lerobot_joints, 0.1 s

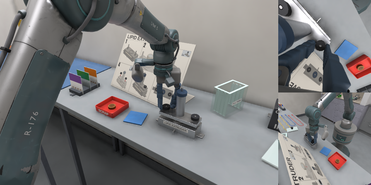R joints 16 34 85 0 62 -26, 616 -166 76, -1 0 -100, -17 98 0, 28. Torso joints 32. Camera -7 -267 473, 84 26 -47, 28 -96 -4
{"j1.pos": 15.8, "j2.pos": 34.1, "j3.pos": 84.5, "j4.pos": 0.0, "j5.pos": 61.7, "j6.pos": -25.7, "grip.pos": 32, "t1.pos": 31.5}

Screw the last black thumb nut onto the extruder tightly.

{"j1.pos": 15.7, "j2.pos": 34.0, "j3.pos": 84.8, "j4.pos": -0.2, "j5.pos": 61.0, "j6.pos": -25.2, "grip.pos": 21, "t1.pos": 31.5}
